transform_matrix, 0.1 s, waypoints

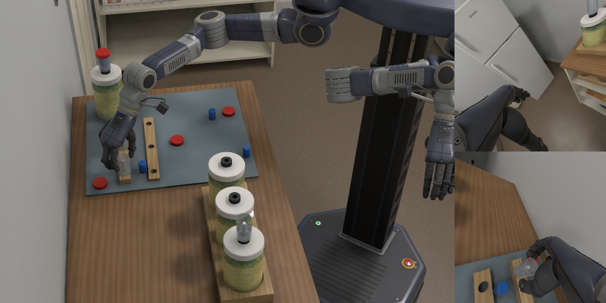R 578 -518 932, 0 0 -100, 100 -8 0, 47, tips 15 16 125, 24 78 125, 6 78 125, -10 40 66, -21 39 60. L 355 237 1084, 0 0 -100, -94 -34 0, 96, tips 15 12 123, 21 -106 124, 4 -106 125, -13 -107 122, -28 -104 102. Base. Camera 1526 430 2158, -62 -40 -67, -54 84 0
right matrix: 0.084 0.996 0.000 0.578 0.996 -0.084 0.000 -0.518 0.000 0.000 -1.000 0.932; gripper: 0.047; thumb: 0.015 0.016 0.125; index: 0.024 0.078 0.125; middle: 0.006 0.078 0.125; ring: -0.010 0.040 0.066; little: -0.021 0.039 0.060
left matrix: 0.340 -0.940 -0.005 0.355 -0.941 -0.340 0.001 0.237 -0.002 0.004 -1.000 1.084; gripper: 0.096; thumb: 0.015 0.012 0.123; index: 0.021 -0.106 0.124; middle: 0.004 -0.106 0.125; ring: -0.013 -0.107 0.122; little: -0.028 -0.104 0.102
base: 0.000 0.000 0.000

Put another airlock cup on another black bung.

right matrix: 0.089 0.996 -0.001 0.578 0.996 -0.089 0.000 -0.517 0.000 -0.001 -1.000 0.931; gripper: 0.041; thumb: 0.015 0.021 0.125; index: 0.024 0.073 0.125; middle: 0.006 0.073 0.125; little: -0.022 0.039 0.060
left matrix: 0.335 -0.942 0.001 0.355 -0.942 -0.335 0.002 0.237 -0.001 -0.001 -1.000 1.084
base: 0.000 0.000 0.001
